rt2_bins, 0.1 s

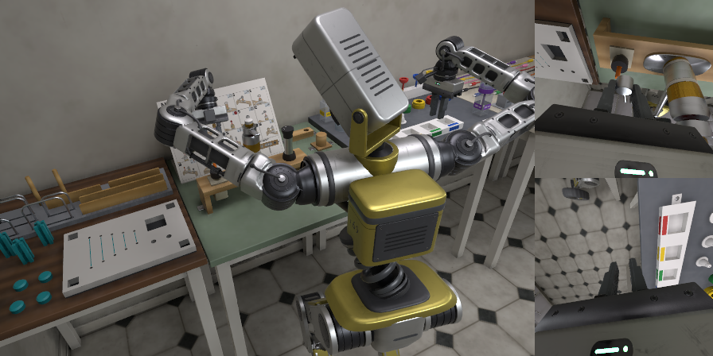R 361 -380 981, 0 0 -100, 96 29 0, 20. L 405 345 975, -46 -2 -89, 7 -100 -1, 28. Base. Camera -628 356 1535, 82 -13 -56, -21 -97 -8

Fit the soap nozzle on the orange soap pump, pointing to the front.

0 128 128 128 128 128 128 208 124 131 127 128 130 122 203 128 128 128
